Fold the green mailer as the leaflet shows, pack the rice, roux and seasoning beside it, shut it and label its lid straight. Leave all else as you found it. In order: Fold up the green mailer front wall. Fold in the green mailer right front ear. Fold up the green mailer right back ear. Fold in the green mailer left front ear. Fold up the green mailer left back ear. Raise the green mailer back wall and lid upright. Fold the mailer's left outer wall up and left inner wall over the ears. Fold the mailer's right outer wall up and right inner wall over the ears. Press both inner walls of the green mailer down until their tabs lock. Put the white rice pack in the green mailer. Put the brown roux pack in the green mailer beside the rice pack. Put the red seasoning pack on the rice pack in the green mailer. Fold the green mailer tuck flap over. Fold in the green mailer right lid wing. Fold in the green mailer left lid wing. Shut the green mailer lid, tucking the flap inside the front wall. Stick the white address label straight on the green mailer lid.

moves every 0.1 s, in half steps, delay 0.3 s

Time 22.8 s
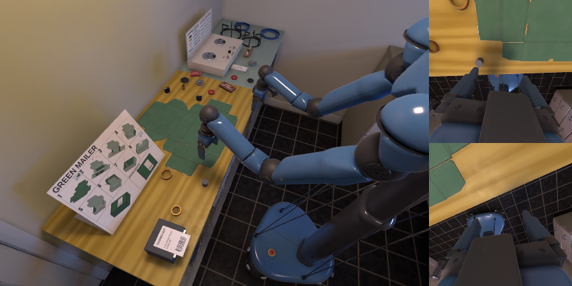C552 R572732502500600500558500582094e626681444 L498712403500600500558500582094e556678355

hold
B501499501
B505495503
R500500500 B510491506
B515486509
B519482511
B523479513
B526476516
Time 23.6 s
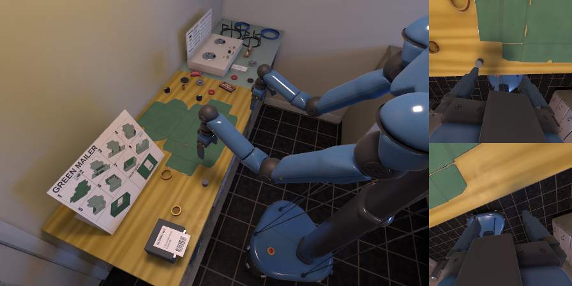C552 R569731504500600500557500582094e625681447 L496712404500600500557500582094e556678357

B528474518
B530473518
B531472518
B531471519
B530472519
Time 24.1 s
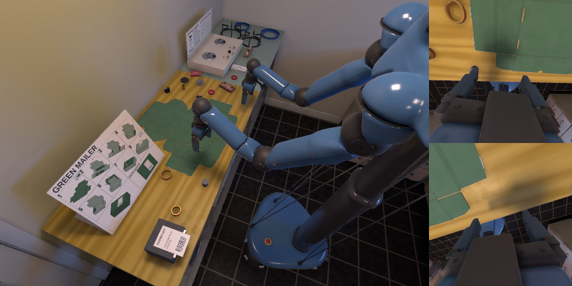C552 R556732519500600500552500586094e616681463 L489712415500600500552500586094e552678369

B529474517
B527476516
B524478514
B520481512
B515485510
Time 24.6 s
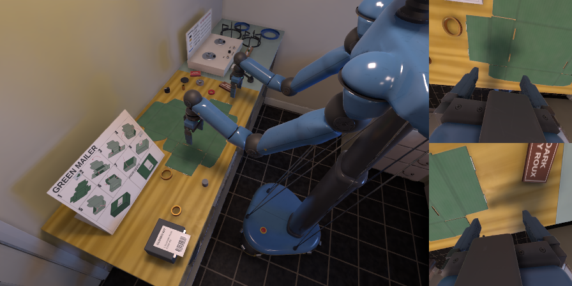C552 R539732535500600500546500589094e603681483 L480712426500600500546500589094e546678385

B511490508
B507494504
hold
hold
R505498489501500502500 L502504503503508501500
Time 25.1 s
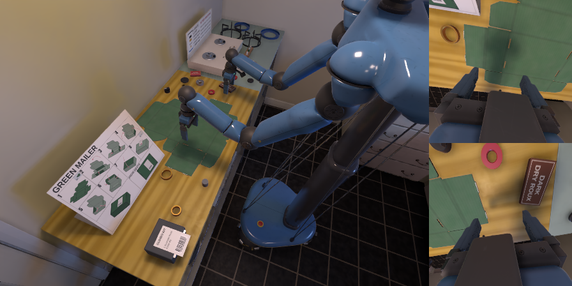C552 R530732543500600500542500591094e594681495 L475712432500600500542500591094e541678394

R510502479502500503491 L505512514504520502497
R514506468503500508500 L507524527507532503500
R519508460504500509485 L506532537508544504495
R520508455504500509500 L506536540509550506500
R520508452504500509492 L507534539512550506500
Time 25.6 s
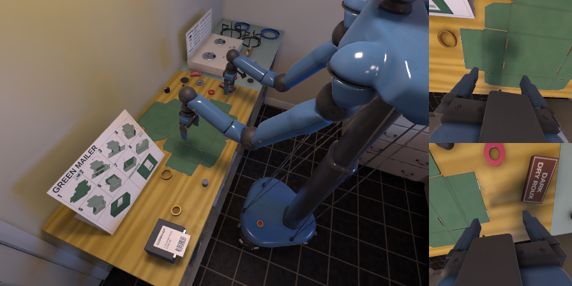C552 R531732539498600501542500591094e595682493 L475714434499600502551499586094e542678394

R521508449504500509500 L508534536511550505500
R521508449504500509493 L507534539511550505497
R520508452504500509500 L509534540511550505500
R520508452504500509494 L509536540511552505500
R520510452505500511500 L507536539512552506500
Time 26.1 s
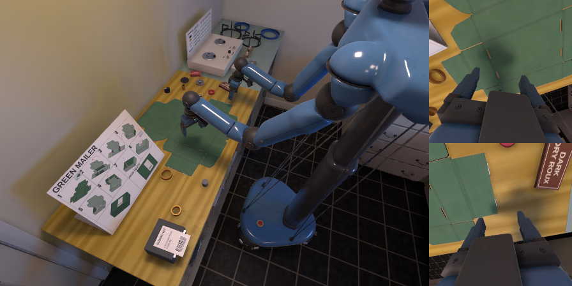C552 R536735526489599505542500591066e608690483 L477724444498599512585495553086e544680395

R520510452505500511494 L507534539512550506496
R522508451504500509500 L509534540511550505500
R522506451502498510493 L510536542511548505500
R520508452502498510500 L511548551509540503500
R520508452504500509494 L512560560507530503500
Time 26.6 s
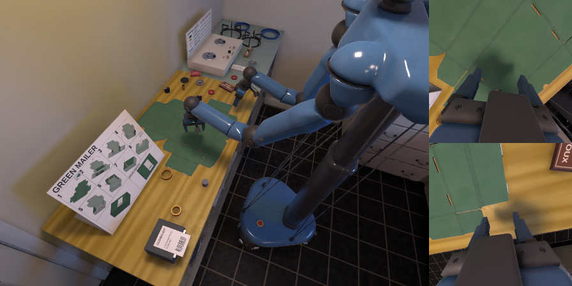C552 R542737513479597510542500591053e622694472 L479734456502597522600497506082e544679397

R520508452504500509500 L509562552
R520508452505500511493 L507554534502504503500
R520508452505500511500 L504538517502500503500
R522508451504500509494 L502522503502498503500
R520508452504500509500 L512520499501498502497
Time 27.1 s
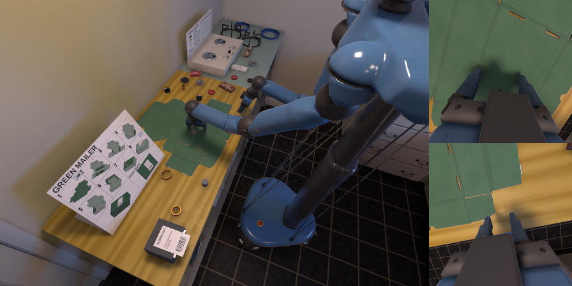C552 R547739500470595514542500591034e637695465 L482749469506596527598500478082e539672405

R516510453502500510493 L520522498499498498500
R515510455502500510500 L537522497498500497500
R518508456504498509494 L554522494
R523506452504498509500 L568522492
R525506451502500510494 L574522490499498498503
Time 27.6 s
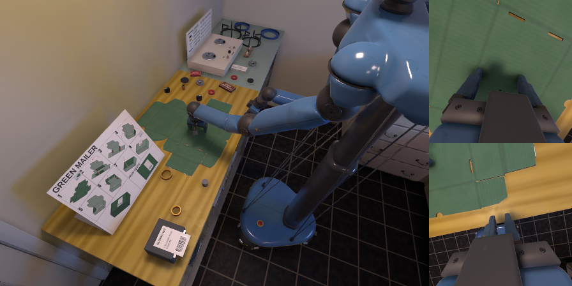C552 R553741486461590518542500591020e653693463 L483750470506596528598501478080e539671407

R523506452504500512500 L571522490
R520508452505500511500 L565522492
R516514453504500509500 L562522491
R510520454503500508493 L559522493
R503528459 L551522493
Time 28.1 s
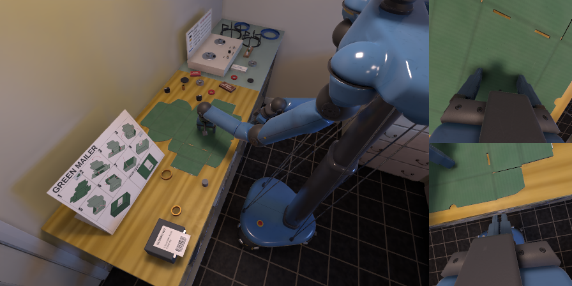C552 R559743473452585522542500591007e665689470 L497750469506596527597500478078e551681401

R498534462499500503500 L540522494
R493540469 L525524495
R489542474 L512526496
R487534482 L505528497
R492522491 L503530498
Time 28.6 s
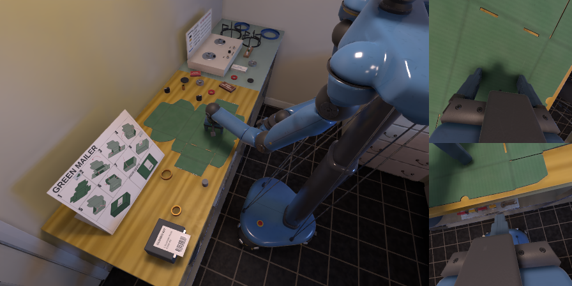C552 R560751461448582524542500591000e663689480 L507750468506596527597500478078e559686396

R495512496500500500500
L503530498
hold
hold
hold
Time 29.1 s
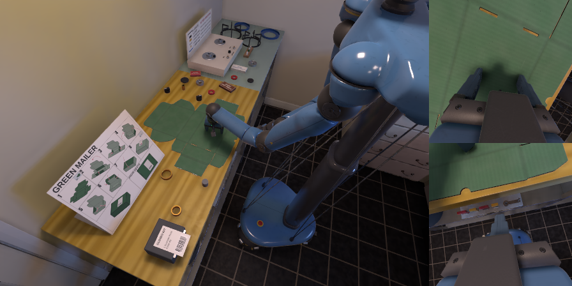C552 R559757457447581524542500591000e658691479 L507750468506596527597500478078e559686396

hold
R492502506
R490502507
R492502506
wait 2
L498520494
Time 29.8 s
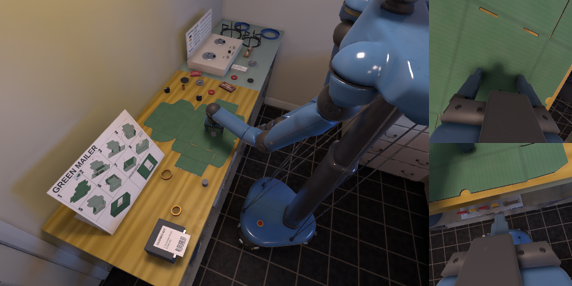C552 R558757457448582524542500591000e657691479 L507750468506596527597500478078e559686396

L494510492
L479494490499496498500
L458478495
L433476515
L418490530
L427504531501498502500
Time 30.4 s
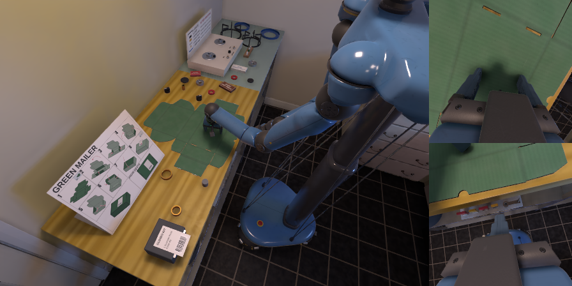C552 R558757458448582524542500591000e657691479 L504749467506596527598500479080e559686396

L442514526502498503500
L469520514
L491516504501498504500
L509510496499500503500
L524508493499502498500
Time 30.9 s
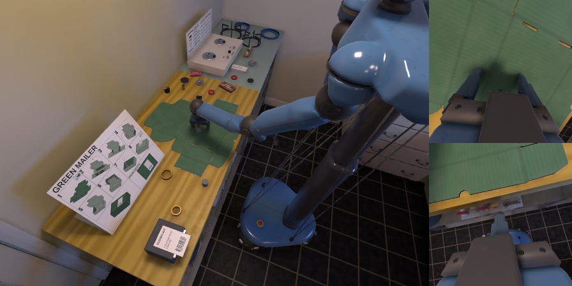C552 R557757458448582524542500591000e657691479 L485749474505596528598501480080e543674406

L542508490498500497500
L556508490
L564506490
L562506488
L551506489
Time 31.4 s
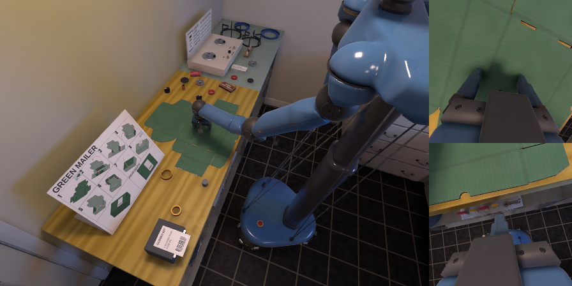C552 R557757458448582524542500591000e657691479 L490750473505596527598500480080e544675406

L534508493
L517512496
L506516498
L504522499
L503526501
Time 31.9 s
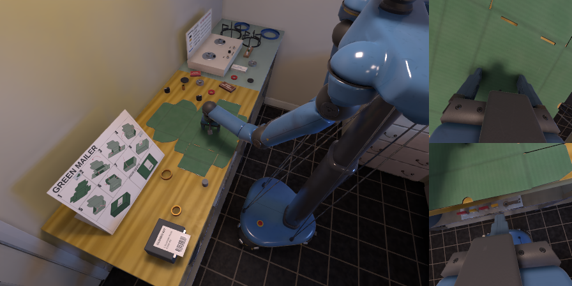C552 R558757458448582524542500591000e657691479 L502750471505596527598501480079e555683400

hold
hold
hold
L499516496
L493504493
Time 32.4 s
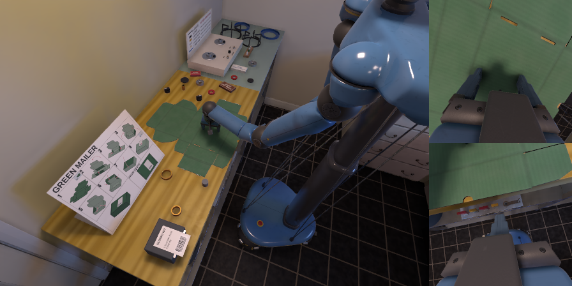C552 R558757457447582524542500591000e657691479 L502750471505596527598500480080e555683400

L471490496
L451482503
L457496505
L476522504
L491528504
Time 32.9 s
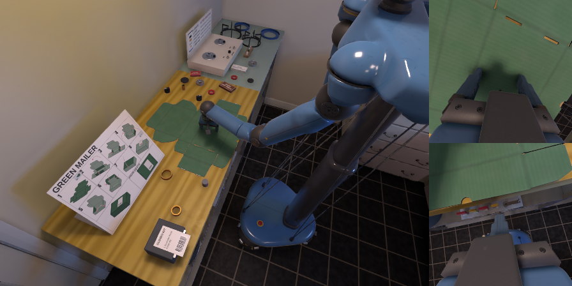C552 R557757458448582524542500591000e657691479 L497749471505596527598500480080e554683400

L498526501
L504526499
L509526499
L518526497
L527526496
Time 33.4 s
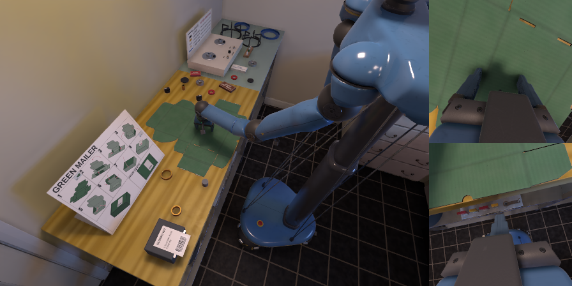C552 R558757457447582524542500591000e657691479 L492750471505596528598501480080e547677404

L534526493
L539526493
L541526493
L541526493
L539526493
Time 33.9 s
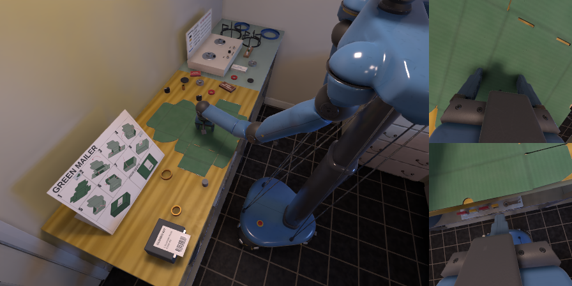C552 R557757457448582524542500591000e657691479 L494750471505596528598501480077e549679403

L539526493
L534526493
L527526493
L523526494
hold
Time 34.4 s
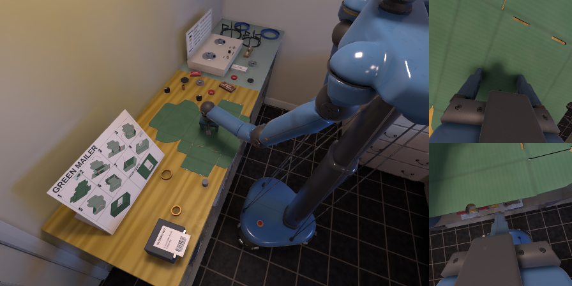C552 R557757457448582524542500591000e657691479 L500750470505596528598500480078e554683400

hold
hold
R495502506500498500500
R491502511
R484504519500496500500
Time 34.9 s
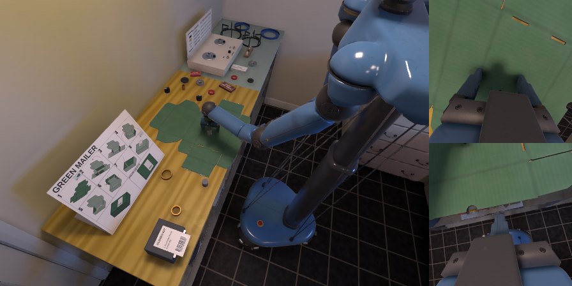C552 R558757457448582524542500591000e657691479 L501750470505596528598501480079e555683400

R478502520
R480486516499498498500
R484466509
R484458499
R477456494
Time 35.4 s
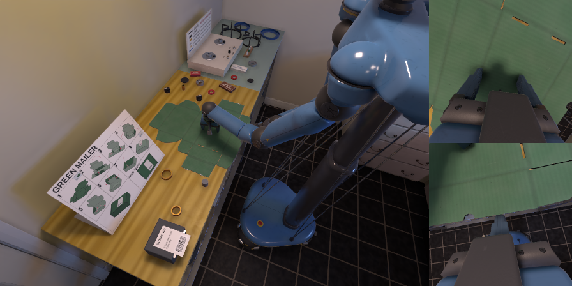C552 R554758461447582523540500592000e657691476 L501750470505596528598501480079e555683399

R466454490 L517526496
R459452490
R447454493
R438460499
R432468511
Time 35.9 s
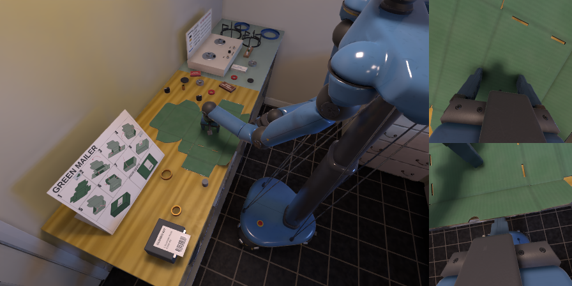C552 R549747460448583522540500592000e655692474 L501750470505596527598501480078e555683400

R430482522
R430500529
R435512528
R452518521501500502500
R471516515
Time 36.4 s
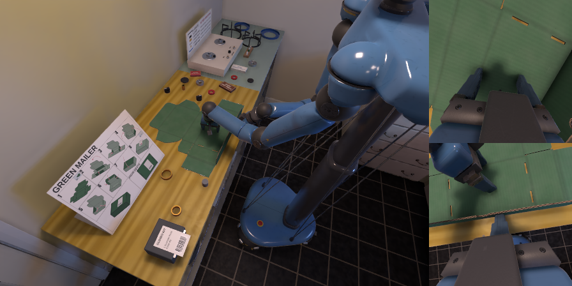C552 R533739462448583522539500592000e642695469 L501750470505596528598501480078e555683400

R499502513
R527488515
R560484524
R581486536
R589496550
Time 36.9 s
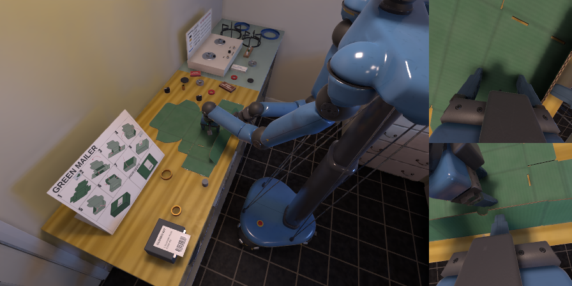C552 R526741467447582522539500592000e635695467 L501750470505596528598501480078e555683399

R587508562
R578516570
R569518574498500497500
R542512578498500494500
R508502578499502496500
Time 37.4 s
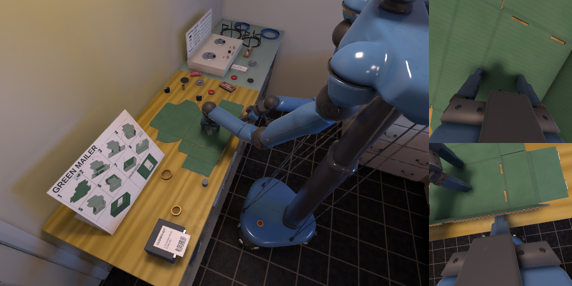C552 R548740479447582522539500592000e656692467 L501750470505596528598501480078e555683399

R465482558
R435464528
R421462494
R424468465
R445480436504500509500
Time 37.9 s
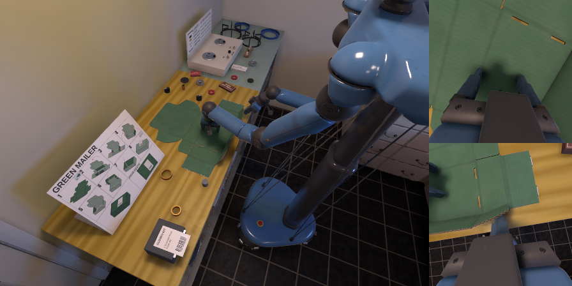C552 R551739497450584521539500592000e658691458 L501750470505596528598501480078e555683399

R470492418509500520500
R499510415509498523500
R517524423508498521500
R523528445505500518500
R517522471502500510500
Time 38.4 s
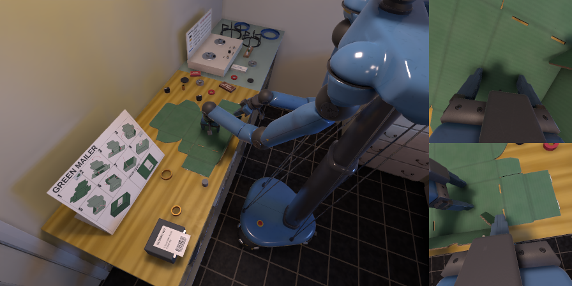C552 R536733482442578526540499592000e649694466 L501750470505596527598501480078e555684399

R502504499
R488486525499500498500
R485474559497500495500
R493472585496500491500
R517488595496500491500
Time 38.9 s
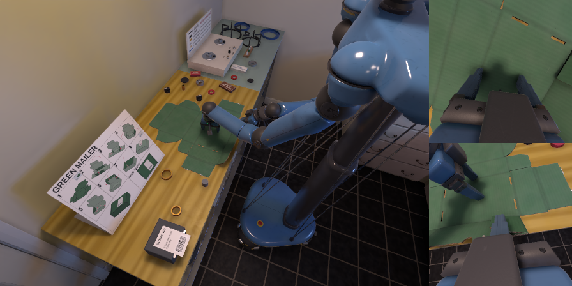C552 R540737473434570528539500592000e657692471 L501750470505596527598501480078e555683399

R533508589495500489500
R507514573494500480500
R464508557489500471500
R443506547486500466500
R439506545485500464500
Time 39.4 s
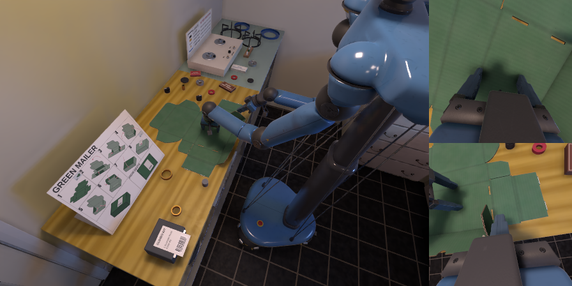C552 R543735495442577525539500592000e655692462 L501750470505596528598501480078e555684399

R440504544485500464500
R442504546486502466500
R438504551487502468500
R431506558488500469500
R425512564491500477500
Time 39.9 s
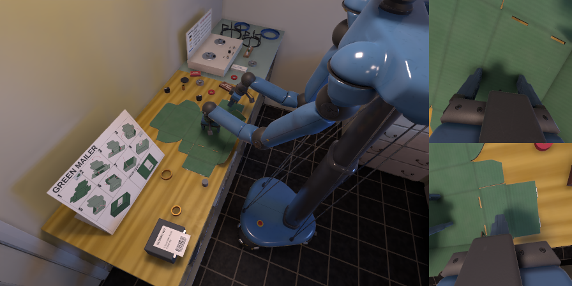C552 R528736507469594513539500592000e623695470 L502750470505596528598501480079e556684399

R426518566496500483500
R436530559498500490500
R446540552498500494500
R467546533501500497500
R486544512
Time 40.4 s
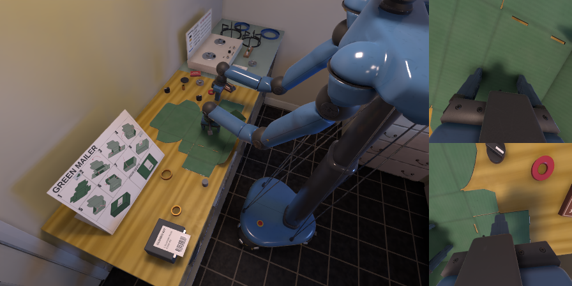C552 R509739524491599505539499592000e589681486 L502750470505596527598501480079e556684399

R497532499
hold
R498504501
hold
hold
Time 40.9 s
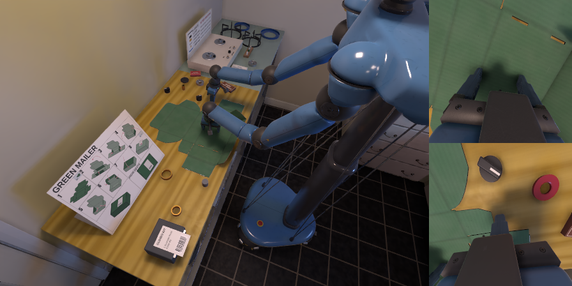C552 R503748529493600505539498592000e577671493 L502750470505596527598501480079e555684399

R498506501
R500508500
R499514498500502500500
R501518497
R502516499500502500500
R502514499
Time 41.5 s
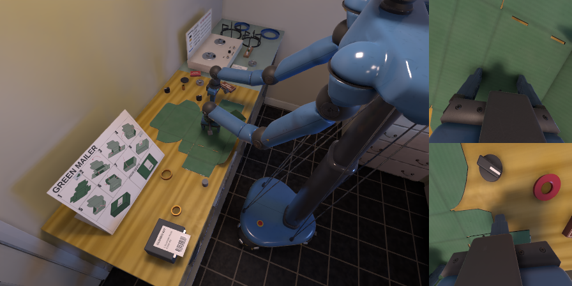C552 R503749529493600505539498592000e577671493 L502750470505596527598501480079e555684399

R498508497
R495508493500500500500
R495508489
R493508486
R494504487494500502500
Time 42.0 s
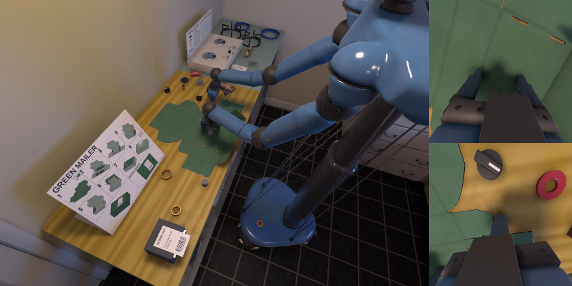C552 R504752528493600505541498591000e577671493 L502750470505596528598501480079e555683399

R494496492489500505500
R497484495481498508500
R495472493472498512500
R493468490468498513500
R491468484468496513500
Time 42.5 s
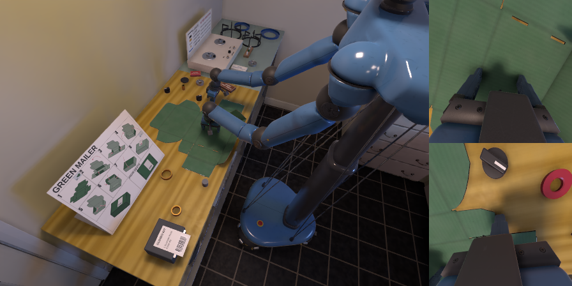C552 R503751526491600502541501591000e578672492 L502750470505596527598501480079e555684399

R486468473476498512500
R480468460487500506500
R474468445
R471470437
R468480432
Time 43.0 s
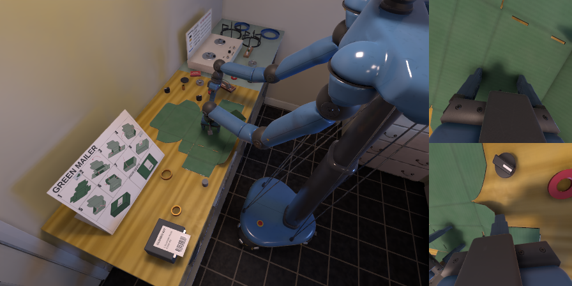C552 R502742523481596478537528589000e581672497 L502750470505596527598501480079e555684399

R468496430
R469516434
R471534437
R475548447
R479558459
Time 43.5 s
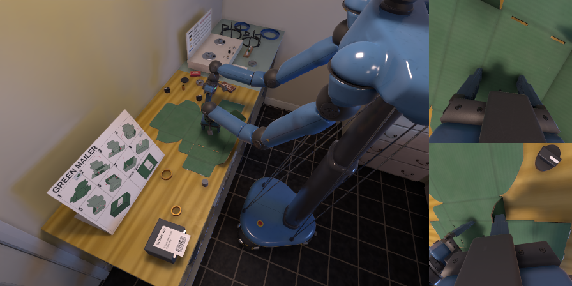C552 R494736506480595476537530588000e579674489 L502750470505596528598501480079e555684399

R486554476499500503500
R493540490
R498508501
R499486506501498497510
R502450510500496493507
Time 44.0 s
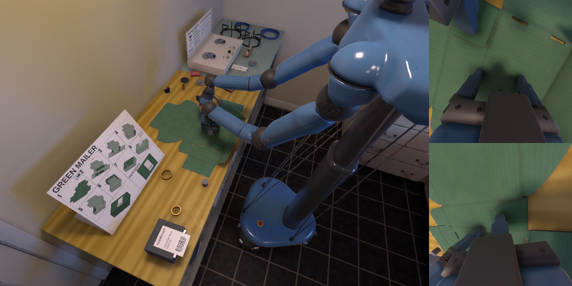C552 R488748493479595476536530588000e574671485 L502750470505596528598501480079e555684399

R503418518501496494500
R507424517501496494500 L511512495
R506444513502496496500 L512496489
R506470505503492498505 L505468472
R509490496503484501514 L495436455502496499490
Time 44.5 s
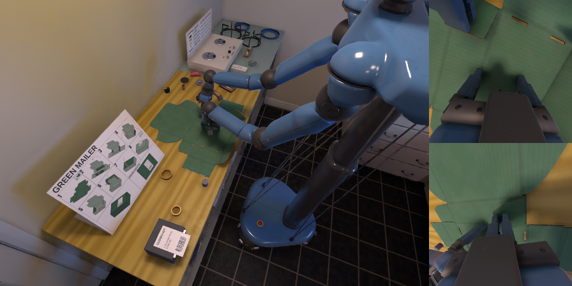C552 R489739494483595476535529589010e574671485 L502750470505596527598501480079e556684399

R517500486507470503500 L497434439503482501500
R527504479512458506519 L501448431506466501480
R531506478513452508500 L501458431506456501500
R530506479512452506511 L503464434506454501489
R527508476512450506500 L503468437506452501500
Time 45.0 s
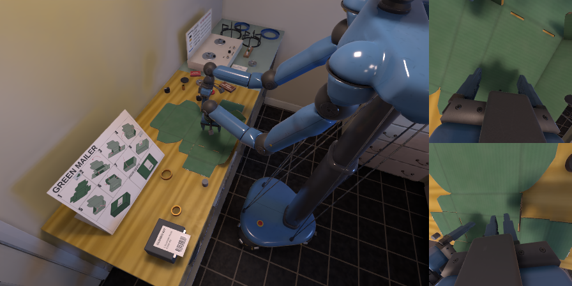C552 R491732495487596477523525594018e576673484 L502740461504596528599500486075e560688392

R525510473511450509512 L503468437507452500490
R523512467507450510500 L508472438507454500500
R522514458504450512513 L517476437507454503489
R521514456503452515500 L533486436508454504500
R522516455503450515512 L550496436509456506490
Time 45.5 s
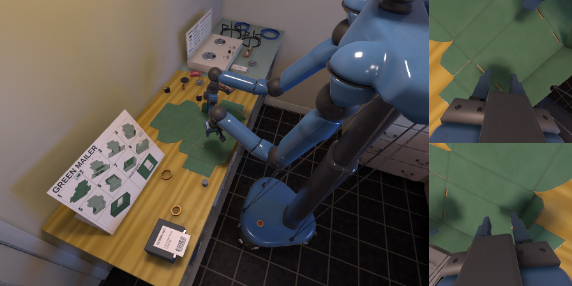C552 R499733488488598483475514596051e584680479 L502730443489594533596501529040e572693379

R521516454502450513500 L563504439507456507500
R520520452502452513504 L569508442508458509491
R518540446502462510500 L572516443510460510500
R517562440502476506500 L569522442509460513500
R510562454499490503500 L558536443514464520500
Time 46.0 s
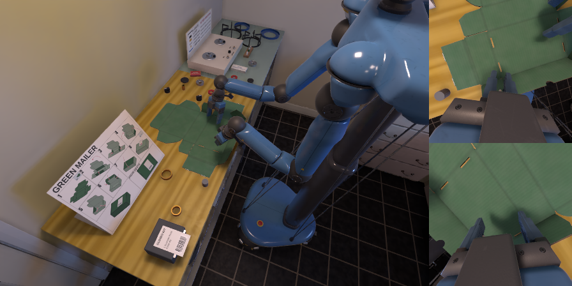C552 R505738476485597480433505574076e592685474 L513727426471590532574500567019e594695364

R502550479 L546548444515470526491
R499536496 L535544456514478524500
R499530498500500500500 L522530472510484518500
R499532498 L508518487504492509500
L496508498502498503500
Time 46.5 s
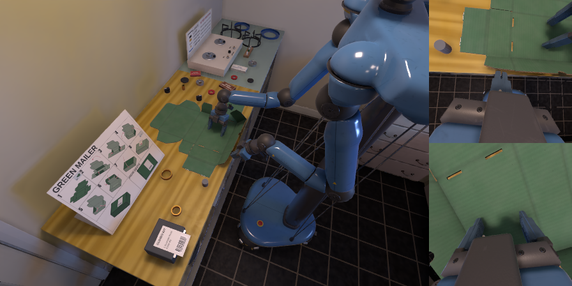C552 R508750464484596477419500559080e597688470 L530734410447580528547501588000e619684339

hold
hold
hold
L494502502
L491504501
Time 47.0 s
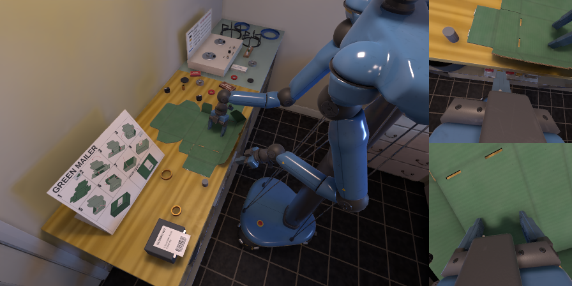C552 R508750464484596478419500559080e596687470 L534738405438573528541500591000e621680330

L486510505
L479516508499498498500
L468524510
L466528511
L472524509
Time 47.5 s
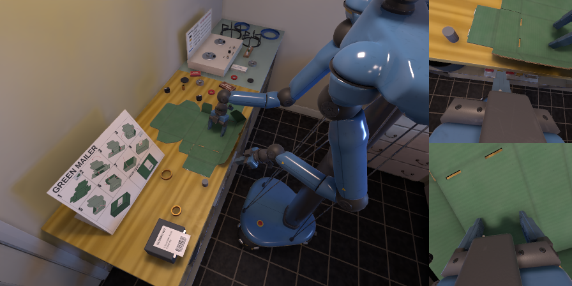C552 R508751464484596478419500559080e596687470 L533739406438573528541500591000e621680331

L475514505
L466500504
L457486508
L443466520
L439454538
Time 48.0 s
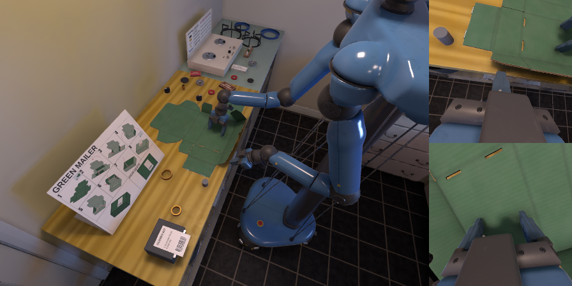C552 R508751464484596478419500559080e596687470 L527744408438573527540500592000e619684339

L452454560
L476464578
L504480587501500502500
L527498584503500505500
L546518570505500507500
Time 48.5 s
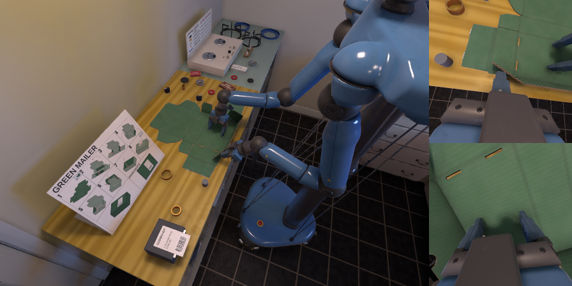C552 R508751464484596478419500559080e596687470 L515735416438574527540500592000e611690348

L554530550503500505500
L543532526502502503500
L518522509
L487500499501500497500
L461482486498500494500
